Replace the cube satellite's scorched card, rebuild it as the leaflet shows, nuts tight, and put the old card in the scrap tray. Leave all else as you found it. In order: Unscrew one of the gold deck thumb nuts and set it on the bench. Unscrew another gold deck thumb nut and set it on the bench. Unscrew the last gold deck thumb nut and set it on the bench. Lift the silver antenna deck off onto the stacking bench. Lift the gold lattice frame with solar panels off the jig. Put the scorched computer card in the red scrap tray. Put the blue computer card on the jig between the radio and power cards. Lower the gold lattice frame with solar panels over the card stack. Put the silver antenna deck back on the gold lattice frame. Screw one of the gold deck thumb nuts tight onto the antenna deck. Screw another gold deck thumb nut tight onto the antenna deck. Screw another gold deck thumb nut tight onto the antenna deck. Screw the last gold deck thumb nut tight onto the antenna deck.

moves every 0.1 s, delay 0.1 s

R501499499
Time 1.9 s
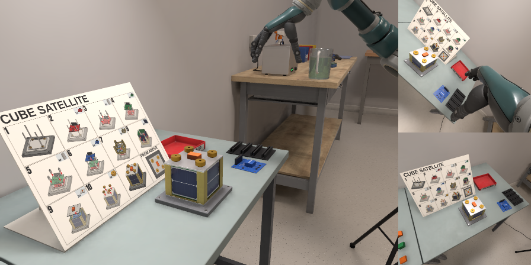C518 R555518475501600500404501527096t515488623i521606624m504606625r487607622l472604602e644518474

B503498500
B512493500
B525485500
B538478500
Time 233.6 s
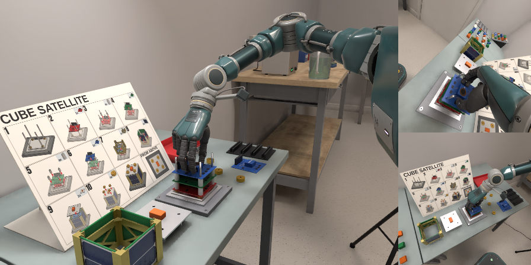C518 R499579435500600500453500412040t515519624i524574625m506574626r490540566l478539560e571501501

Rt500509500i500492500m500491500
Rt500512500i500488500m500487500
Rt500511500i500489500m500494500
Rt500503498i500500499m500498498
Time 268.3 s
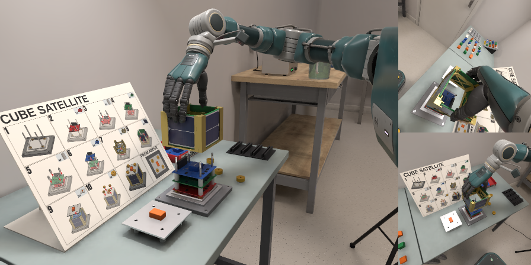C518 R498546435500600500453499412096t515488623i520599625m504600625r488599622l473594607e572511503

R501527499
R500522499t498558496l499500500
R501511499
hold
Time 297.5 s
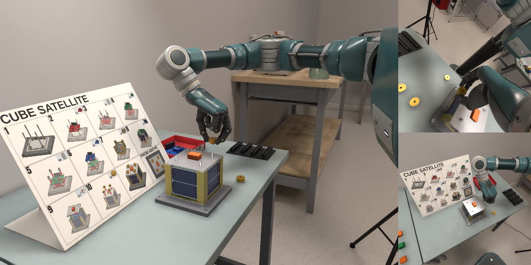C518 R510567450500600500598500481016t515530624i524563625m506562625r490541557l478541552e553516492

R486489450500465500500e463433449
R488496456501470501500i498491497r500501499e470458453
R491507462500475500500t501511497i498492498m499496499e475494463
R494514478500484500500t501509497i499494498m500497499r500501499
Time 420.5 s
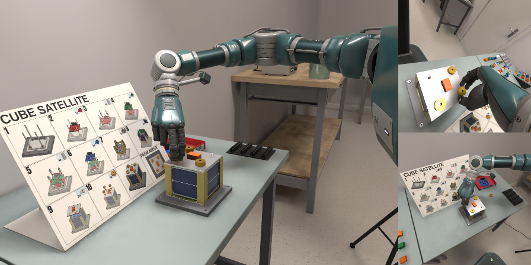C518 R487571433500600500525500403021t515529624i525565625m506565625r490543555l478542551e550511489

R501500498501447500500
R501501499502454500500t500499500i499501500r500499502l500499502
R501501499502466500500i499497500m500496500r500497511l501497509e482498475
R501502499502479500500t500499500
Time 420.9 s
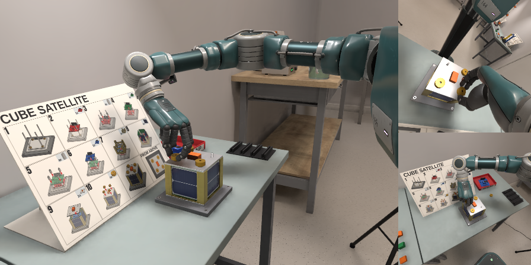C518 R487571433500600499584499445022t515528624i524565625m506565625r490543556l478542551e537512475

R500501500501490500500
Rm501500500
R500500500501499501500t501505499m500498499r500500499l500500499
Rt501510498i499497499m500496498r500500497l500500497
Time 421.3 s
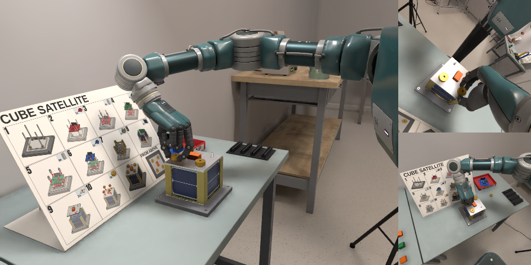C518 R487571432501600499593499463020t515527624i524563625m506562625r490540566l479539560e534512471

Rt501513496i499495498m500493497l501500497
R501500499500503500500t501512497i499494498r500500497l501501497
R501500499500515500500r500500497
R501500500500530500500r500500497l500500498e513501518
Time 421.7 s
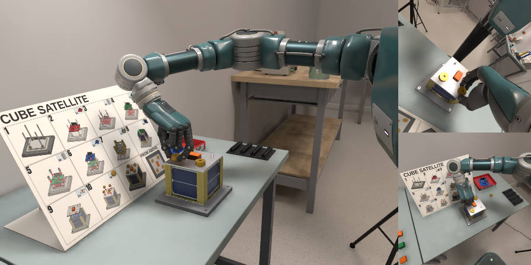C518 R487572432500600500593500462017t515530623i523563625m507562625r490540563l479539557e534512472

R501500500500545500500r500500497l500500498
R501500500500554500500r500500497l500500498
R501500500500559500500e538500540
R502500500499560500500r500501498l500501498e540495538
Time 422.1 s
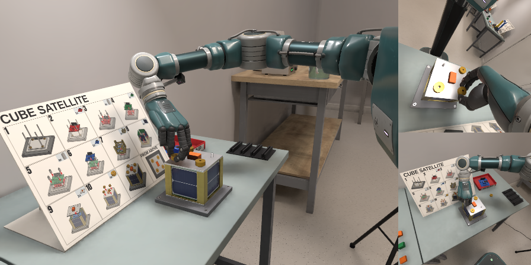C518 R487572433500600501559500419017t514530623i523563625m507562625r491540559l479540554e543513482

R502500500499561500500
R502500500499559501500e541487529
R502500500499552501500r499501499l500501499e532479519
R501500500500546500500
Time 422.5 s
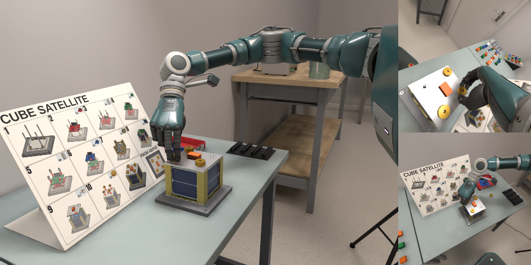C518 R487572433501600501480501402017t514531623i523563625m507562625r491541557l479541552e559509495

R501500499500541500500e514468503
R502500499500537501500t502510497m499492497r500501499
R502499499499533501500
R502500498499530500500e502487497
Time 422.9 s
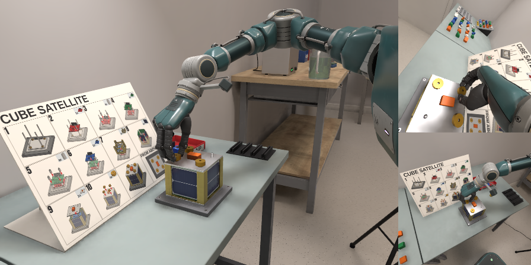C518 R487572433500600501429501430017t515531623i523563625m507562625r490542556l478542551e565496497

R502500498500531499500e500505501
R502500498501536499500e497521504
R502500498501540500500
R502500498500545500500
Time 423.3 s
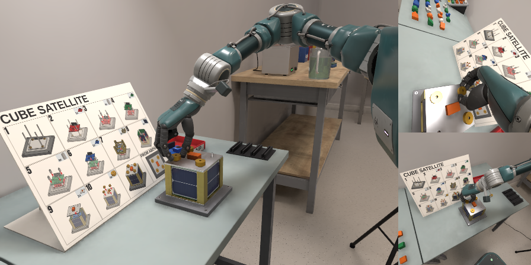C518 R487572433501600500405501468016t515531623i523563625m506562625r490542556l478542551e565496497

R501500498500552500500
R501500497501557499500e461500473
R500500497501560499500
R500499497501556500500e459500463
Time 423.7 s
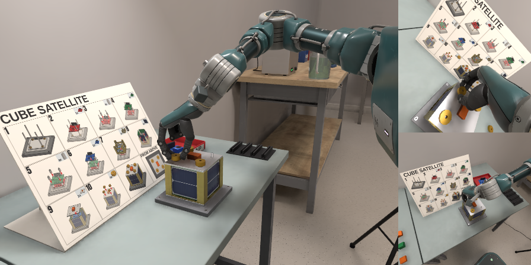C518 R487572433500600499407501536016t515531623i523563625m506561625r490542556l478542551e555499491

R501499497501548500500
R501499497501528499500t501507499i500497500m500497499
R501499498501498499500t500501500i500499500m500499500
R501498498501471499500t501499500i500501500m500501500e518496519
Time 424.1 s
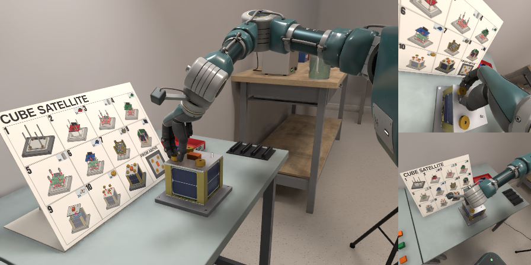C518 R487572433500600500446500584017t514530624i523563625m506561625r490542556l478542551e542499480

R501498499500453500500t501499500i500502500m500501500
R501498499500444500500e540498535
R502498500500441500500
R502498499500444501500i500499499
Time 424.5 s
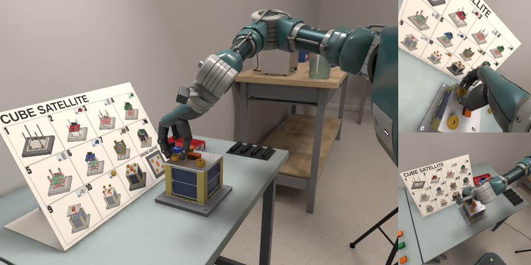C518 R487571433501600500410501544021t515528624i524565625m506563625r490542556l478542551e553498489

R501499499500452501500m500499499e529497518
R501500499500457500500
R501499499499461500500
R501499499499464500500
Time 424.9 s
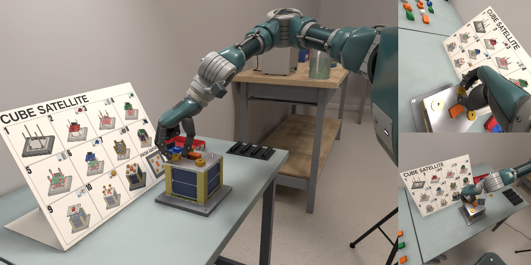C518 R487571433501600501403501475021t515528624i524565624m506563625r490542556l478542551e565497497

R501499499499466501500e503502502
R500500499500467501500i499498500
R500500499500465501500
R501500499500462500500
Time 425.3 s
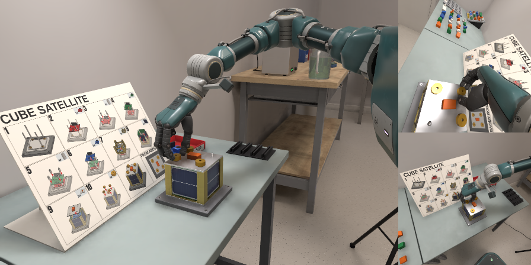C518 R487571433500600500426500433020t515528624i523564624m506564625r490542556l478542551e566498498

R501500499500460500500e485524495
R501500499501453500500i500498500
R501500499501446500500e466518479
R501500498500442500500
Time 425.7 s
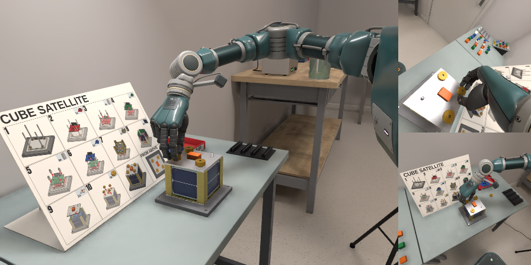C518 R487571433500600500473500404021t515528624i523565625m506563625r490542556l478542551e560508496

R501499498500442500500i500498499e459507466
R501500498501441500500
R500499499501443500500i500498499e462500459
R501500499501450500500
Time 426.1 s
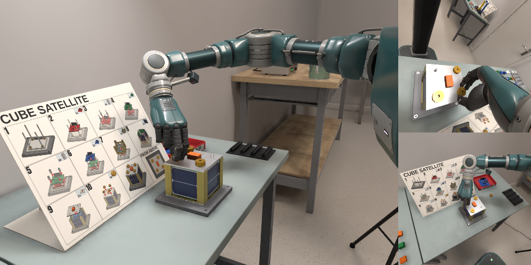C518 R487571433500600500551500414020t515528624i523564625m506563625r490542556l478542551e545512484

R501500499501459500500t500499501i501502501m500498501r500498510l501497509
R501501500501472500500t500502500i500501501m501500500
R500502500501483500500t501508498i500499500m500498499r500499506l500499505
Rt501513497i499495499m500496498r500501498l500501498
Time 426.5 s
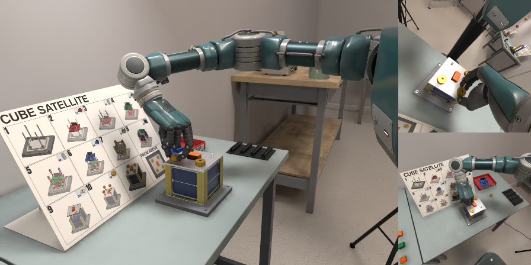C518 R487571432500600499590499457021t515528624i524565625m506562625r490540564l479539558e535512473

Rt500507498i499497499m500497499r500500497l501500497
R501500499501500500500t500507498i499496499m500496499r500500497l501501497
Rt500508498r500500497l501501498
Rt500510497i500495498m500495498l500500498
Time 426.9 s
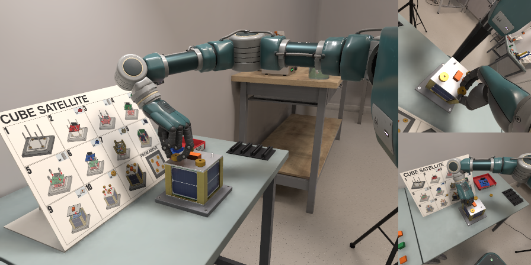C518 R487571433500600500593499463017t515531624i523564625m506562625r490540562l479539556e534512471

R501500499500507500500r500500497l500500498e503497503
R501500499500520500500l500500498
R501500500500536501500t500508498i499497499m500496499r500501497l500501498
R502500500500549501500t501506498m500497499l500501498e526504534
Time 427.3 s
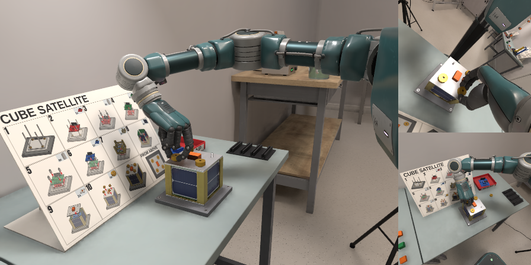C518 R487572433501600500588500452017t514531623i524564624m506562624r490540559l479540553e536512473

R502500500500557500500t502508498m500496499e533499538
R501500500499560500500t503509497i499496499m500495498r499501499l500501499
R501500500499560500500t503510497e542495537
R502500500499560501500i499495499r500502499
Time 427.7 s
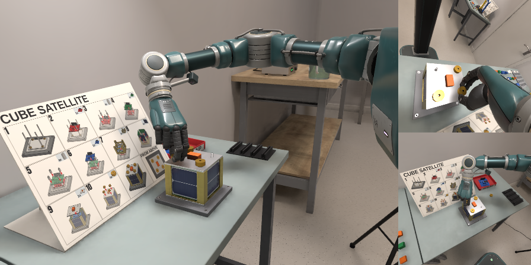C518 R487572433500600501533501406017t514531623i523564624m506562624r490542557l478541551e548512487

R502500499499556501500e537485525
R502500499499549501500e528475515
R501500499500544500500
R501500499500539500500
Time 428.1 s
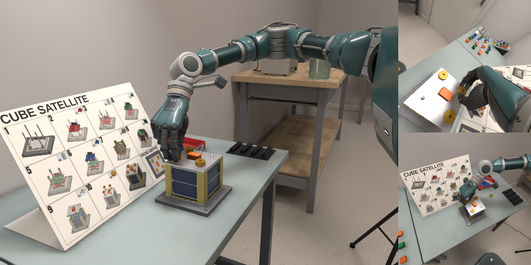C518 R487572433500600500458500409017t514532623i523564625m506562624r490543556l478542551e563505497

R501500499500535500500
R502500499500532500500
R502500498500531500500t502508498e501490498
R502500498500533500500t502505499i499496499m500496499e500514504
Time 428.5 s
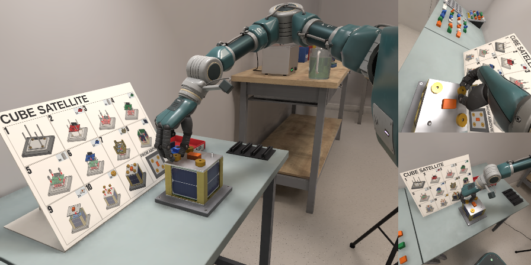C518 R487572433501600500419501441017t515532623i523565625m506562624r490543556l478542551e565493496

R502500498500537500500t503507499e496524504
R501500498500541500500t503509498i499495499m499495498
R501500498500548500500m499494498
R501500497500555499500t502510497i499492498m500493497
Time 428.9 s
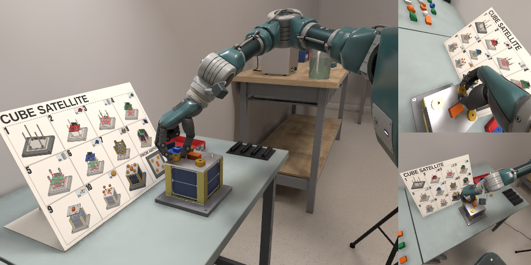C518 R487572433500600500401500487017t515532623i523565625m506562625r490543556l478542551e564498497

R500500497500559499500e457499467
R500500497501560499500t502511497m500494498
R500499497501554500500
R501499497501543500500t502510498i500495499m500495499e471503470
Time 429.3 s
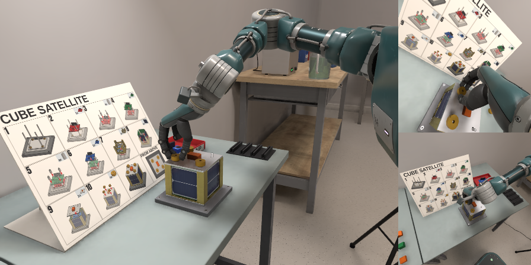C518 R487572433500600499421501561016t514531624i523563625m506561624r490543556l478542551e549498486

R501499498501516499500t502504499i500498499m500498499
R501499498501486499500t501500500i500501500m500500499
R501499499500462499500t501499500m500501499
R501498499500449500500t501499500i500501500m500501500e535499533
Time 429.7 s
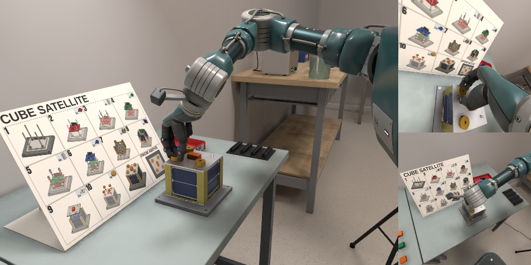C518 R487572433500600500439500579018t514530624i524564625m506562624r490543556l478542551e544499481

R501498499500443500500t500499500
R502498499500442500500e543502533
R501498500500447500500
R501498500499454500500e526494515
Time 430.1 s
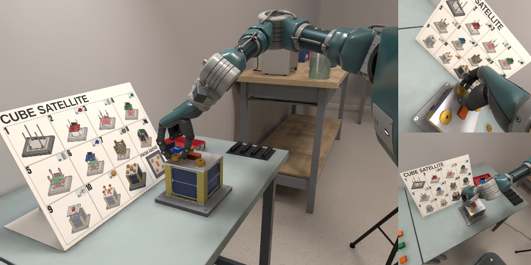C518 R487571433501600501401501517021t515528624i524565625m506564625r490543556l478542551e558499494

R501499499499459500500i499499500m501499499
R501499499499462501500
R501500499499465501500
R500500500500467501500e500506501
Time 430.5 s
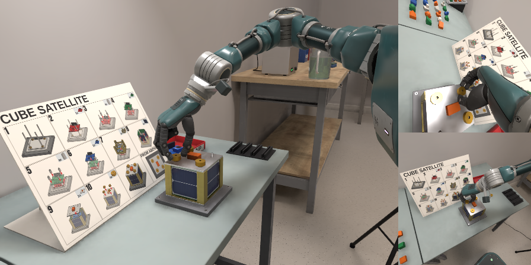C518 R487571433501600501409501458021t515529624i523565625m507564624r490543556l478542551e566497498

R500500499500466500500
R500500498500464500500
R501500499500462500500e489525498
R502500499500457500500m499499500
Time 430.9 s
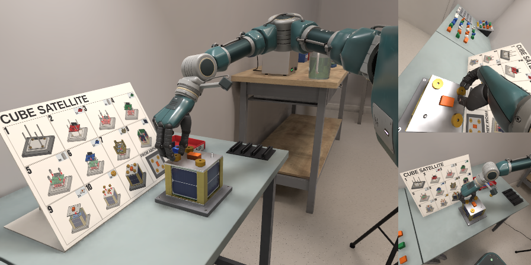C518 R487571433501600500439501421021t515529624i523566625m507563624r490543556l478542551e565502498

R502500498500450500500i501498500e473521485
R501500498500444500500i501498499
R500499498500442501500e459510469
R500499498501441500500
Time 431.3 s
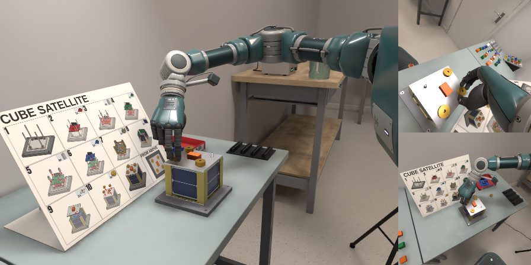C518 R487571433500600500501500400021t515529624i524565625m506564624r490543556l478542551e555510493

R501499499501441500500e460503460
R501500499501445500500i499500500
R501501499501453500500e473498466
R501502499501464500500t500504500i500503501m500502501r500497510l501497509
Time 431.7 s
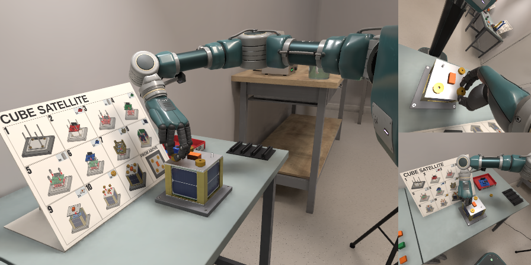C518 R487571433500600499573499431020t515528624i524564624m506563624r490543556l478542551e540512479

R500501500501477500500t501502500i500502501m500501501
R501501499501488500500t501506499i500499500m500498500r500498506l500499505
R501501499t501510497i500496499m500496498r500501498l500501498
Rr500500497l501500497
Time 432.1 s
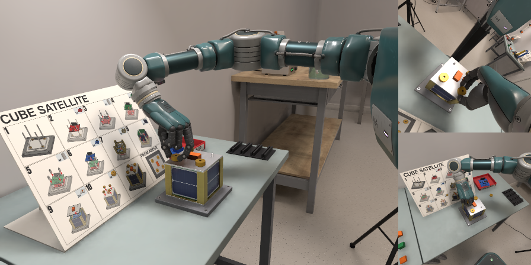C518 R487571433501600499592499462020t515529624i523566625m506564625r490540565l479539559e535512472

Rt501510497i500497499m500496499r500500497l501501497
Rt500511497i499496499m500495499r500500497l501501498
R502500499500501500500m500495498l500500498
R502500499500512500500t500512497i499496499m500494498r500500497l500500498
